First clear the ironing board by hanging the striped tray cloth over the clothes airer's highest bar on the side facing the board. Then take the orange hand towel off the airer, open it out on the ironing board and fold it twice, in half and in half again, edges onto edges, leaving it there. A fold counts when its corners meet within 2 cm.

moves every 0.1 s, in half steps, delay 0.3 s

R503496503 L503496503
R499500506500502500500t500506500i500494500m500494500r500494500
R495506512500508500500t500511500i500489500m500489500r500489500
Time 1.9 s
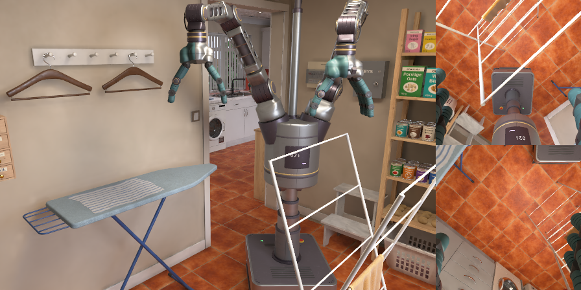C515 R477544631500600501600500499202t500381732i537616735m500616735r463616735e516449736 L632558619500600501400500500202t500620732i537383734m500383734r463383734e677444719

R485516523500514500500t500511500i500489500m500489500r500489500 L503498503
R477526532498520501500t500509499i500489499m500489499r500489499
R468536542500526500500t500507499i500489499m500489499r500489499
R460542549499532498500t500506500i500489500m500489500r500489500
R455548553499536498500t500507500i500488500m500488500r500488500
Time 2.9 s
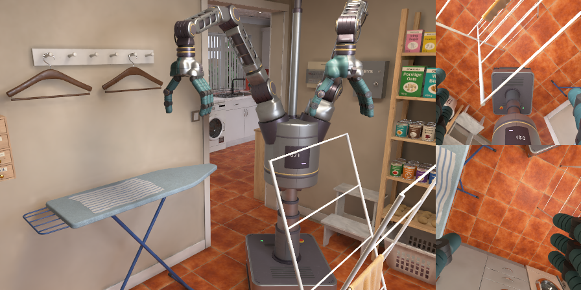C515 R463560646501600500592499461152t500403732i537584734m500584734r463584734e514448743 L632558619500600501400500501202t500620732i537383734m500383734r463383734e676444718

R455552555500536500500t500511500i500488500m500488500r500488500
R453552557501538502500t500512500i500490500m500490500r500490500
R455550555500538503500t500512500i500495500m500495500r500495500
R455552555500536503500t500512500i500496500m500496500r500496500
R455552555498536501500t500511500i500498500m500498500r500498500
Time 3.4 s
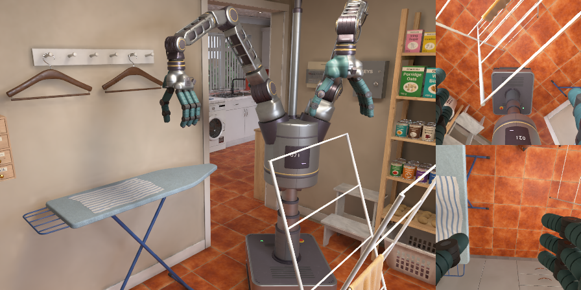C515 R449577661501600500571499429116t500419732i537564734m500564734r463564734e511449746 L632558619500600501400500501202t500620732i537383734m500383734r463383734e676444718

R455552555500538500500t500501500i500499500m500499500r500499500
R453550557500538500500t500505500i500496500m500496500r500496500
R452550555500536503500t500503500i500499500m500499500r500499500
R455552555500536503500t500505500
R456552554500538503500t500503500i500499500m500499500r500499500
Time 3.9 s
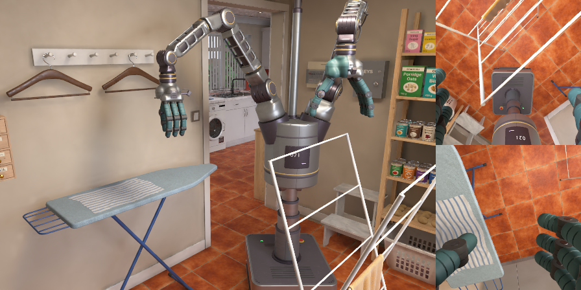C515 R436591675501600500542499409101t500431732i537560734m500560734r463560734e507452745 L632558619500600501400500501202t500620732i537383734m500383734r463383734e676444718

R455550555500538503500t500509500i500496500m500496500r500496500
R455552555498536501500t500502500i500501500m500501500r500501500
R453552557498536501500
R452554558500538503500
R450556559500538503500t500499500
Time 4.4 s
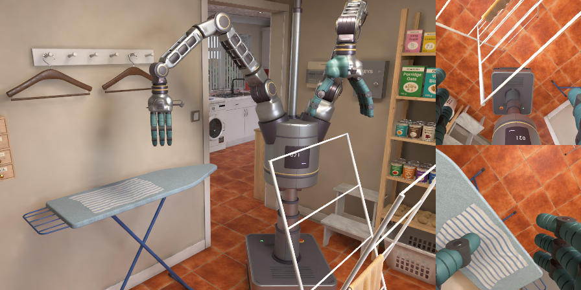C515 R425605688501600499512499401091t500438732i537558734m500558734r463558734e502456744 L632558619500600501400500501202t500620732i537383734m500383734r463383734e677444718

R450558559500536503500
R446560563500536503500
R445564566498536501500
R444566567498536501500
R443566566500534503500
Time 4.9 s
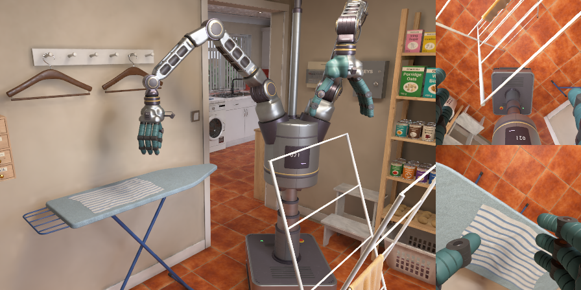C515 R411621702500600499477499403094t500437732i537560734m500560734r463560734e493464740 L632558619500600501400500501202t500620732i537383734m500383734r463383734e677444718

R443566565500530503500
R445566566500528503500
R445564566498528504500
R446564563498526504500
R452558558499522506500
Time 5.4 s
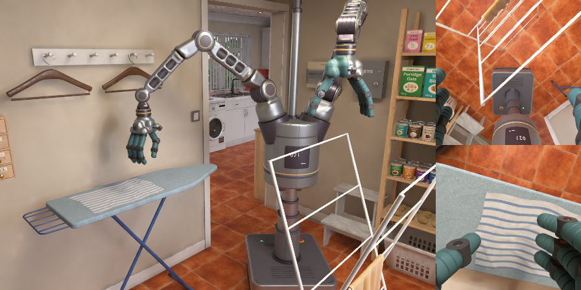C515 R396639719501600499448500414094t500437732i537560734m500560734r463560734e480478739 L632558619500600501400500501202t500620732i537383734m500383734r463383734e677444718

R457550548501518504500
R468536537500514503500
R478524526498508504500
R490512516498504504500
hold
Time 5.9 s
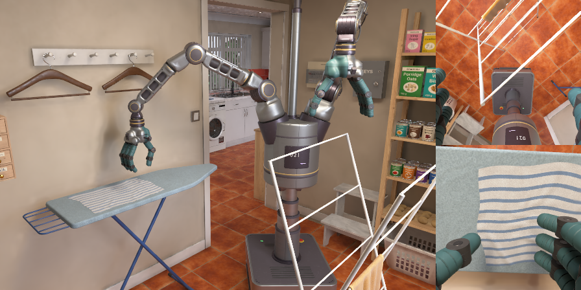C515 R382656734501600499430500428094t500437732i537560734m500560734r463560734e467497741 L632558619500600501400500501202t500620732i537383734m500383734r463383734e677444718

hold
hold
R501496502501500502500
hold
R503498503
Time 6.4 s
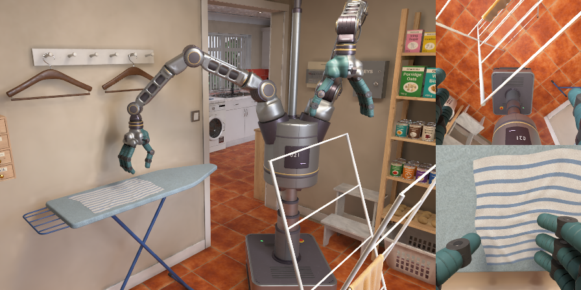C515 R380658736499600499429499430094t500437732i537560734m500560734r463560734e466498742 L632558619500600501400500501202t500620732i537383734m500383734r463383734e677444718

R504508505
R508522506
R509540508
R510552512
R510564515
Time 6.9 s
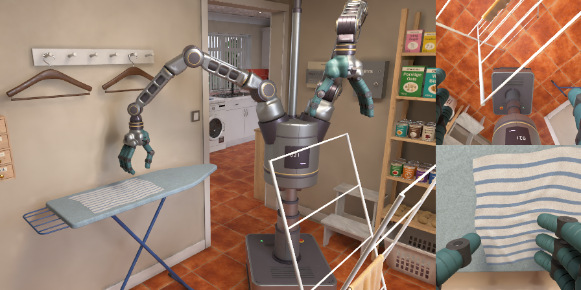C515 R381661737499600499429499430094t500437732i537560734m500560734r463560734e465499742 L632558619500600501400500501202t500620732i537383734m500383734r463383734e677444718

R513568515
R511558514
R510544510
R506530508
R505524503
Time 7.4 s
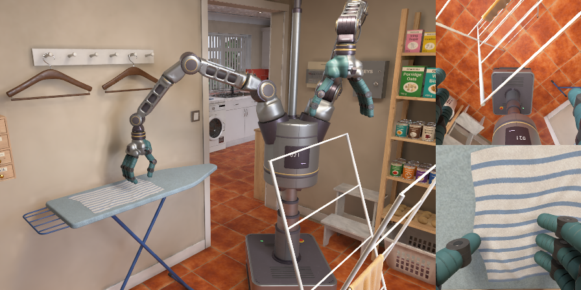C515 R383678740500600499429499430094t500437732i537560734m500560734r463560734e461509743 L632558619500600501400500501202t500620732i537383734m500383734r463383734e677444718

R501520502
R503518500
hold
hold
hold
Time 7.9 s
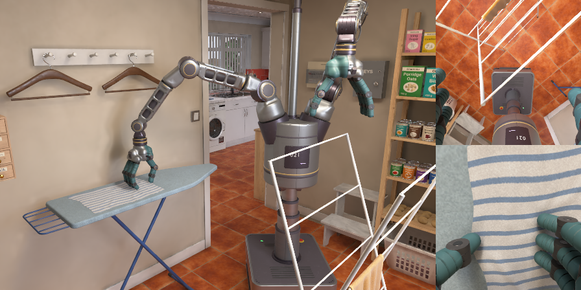C515 R384684740500600500429500430094t500437731i537560734m500560734r463560734e459514743 L632557619500600501400500501202t500620732i537383734m500383734r463383734e677444718

R500506500t500503500i500497500m500497500r500497500
R499502498t500505500i500495500m500495500r500495500
R497500497t500500501
R497500497i500495500m500495500r500495500
R497500497i500495500m500495500r500495500
